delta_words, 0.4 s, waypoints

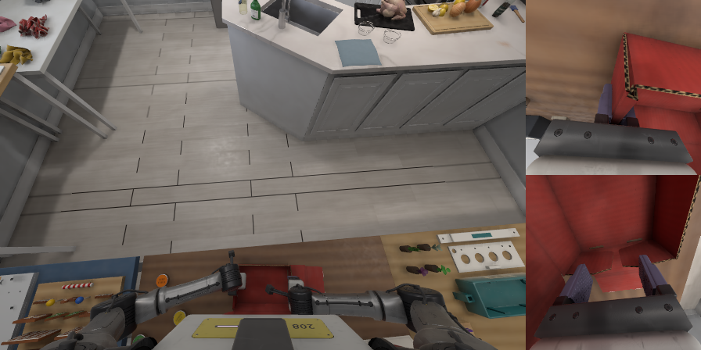R 122 838 -177, 0 100 0, 2 0 100, 74. L -116 879 -161, -1 96 -27, 100 1 -1, 9. Base. Head 0 69. Camera 924, 0 93 36, 100 0 0

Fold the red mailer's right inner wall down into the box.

R down 4 tipnear 1 open 1 L right 1 down 8 near 1 tipright 1 close 1 B500500500
